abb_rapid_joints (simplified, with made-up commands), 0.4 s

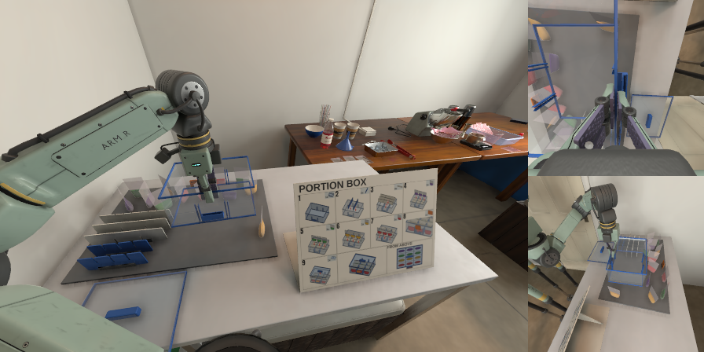R joints -60 109 61 113 -121 -107 37, 603 -10 230, -1 0 -100, -99 16 1, 3. Torso joints 619. Base. Camera 238 -29 543, 75 -27 -60, -34 -94 0
MoveAbsJ [-60.4,109.2,61.1,112.6,-120.7,-107.2,37.4], v10, fine, tool0;
g_MoveTo 2.8;
Set_torso [619.3];
Set_base [0.0,0.0,0.0];

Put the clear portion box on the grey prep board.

MoveAbsJ [-64.3,108.8,60.2,113.2,-120.2,-107.8,41.7], v80, fine, tool0;
g_MoveTo 0.0;
Set_base [-0.2,0.0,0.0];
